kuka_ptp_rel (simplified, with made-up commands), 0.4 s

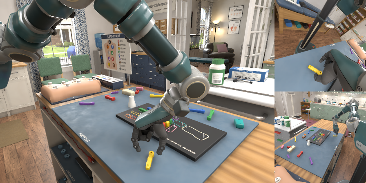R joints 57 135 -119 87 -32 76 23, -66 -541 59, 0 0 -100, 25 97 0, 28, tips 15 17 124, 15 77 126, 6 43 74, -10 40 66, -22 39 60. Torso joints 723. Base. Camera -478 -523 362, 95 2 -30, 1 -100 -4

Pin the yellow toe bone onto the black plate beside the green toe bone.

PTP_REL {A1 1.97, A2 -1.79, A3 -2.77, A4 -1.40, A5 0.16, A6 -1.45, A7 -0.57}
GRIP(20.1)
SET_thumb({thumb_x 0.1, thumb_y 4.9, thumb_z 0.0})
SET_index({index_x 0.0, index_y -5.9, index_z -1.0})
